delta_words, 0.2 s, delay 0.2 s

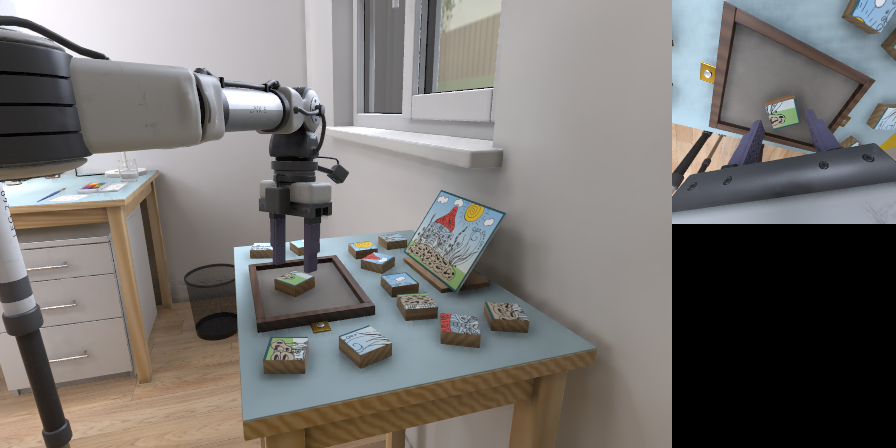R -68 221 564, -3 99 -13, 78 -6 -63, 58. Base. Camera 1013, 0 28 96, 100 2 0

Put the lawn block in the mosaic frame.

R down 15 near 3 tipaway 7 ccw 1 tipright 2
